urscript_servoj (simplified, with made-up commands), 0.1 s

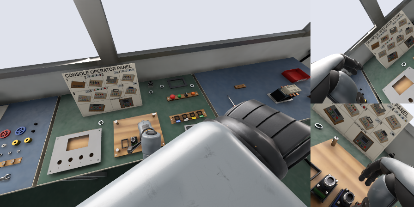R joints -19 31 -58 127 -36 -80 76, 315 -93 85, 1 0 -100, 97 -26 0, 54, tips 16 12 123, 27 82 125, 6 82 124, -13 40 66. L joints -17 76 49 129 98 -86 4, 419 391 469, -1 0 -100, -91 42 0, 96, tips 17 13 122, 29 -106 123, 6 -107 125, -18 -107 121. Torso joints 826. Base. Head -33 57. Camera 108 -36 717, 45 -29 -84, -54 -84 0
right: servoj([-0.3321, 0.5337, -1.0174, 2.2088, -0.6287, -1.3928, 1.3206])
right: rq_move(112)
right: set_thumb([0.016, 0.012, 0.123])
right: set_index([0.027, 0.082, 0.125])
right: set_middle([0.006, 0.082, 0.124])
right: set_ring([-0.013, 0.040, 0.066])
left: servoj([-0.3017, 1.3246, 0.8593, 2.2529, 1.7137, -1.5074, 0.0665])
left: rq_move(0)
left: set_thumb([0.017, 0.013, 0.122])
left: set_index([0.029, -0.106, 0.123])
left: set_middle([0.006, -0.107, 0.125])
left: set_ring([-0.018, -0.107, 0.121])
set_torso([0.826])
set_base([0.000, 0.000, 0.0000])
set_head([-0.5701, 1.0003])

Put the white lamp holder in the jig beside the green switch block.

right: servoj([-0.3287, 0.7045, -0.8948, 2.2989, -0.4489, -1.2656, 1.2147])
right: rq_move(107)
right: set_thumb([0.016, 0.010, 0.123])
right: set_index([0.027, 0.083, 0.125])
right: set_middle([0.006, 0.083, 0.124])
left: servoj([-0.3006, 1.3269, 0.8586, 2.2524, 1.7145, -1.5072, 0.0680])
set_base([0.000, 0.000, 0.0002])
set_head([-0.5686, 1.0002])
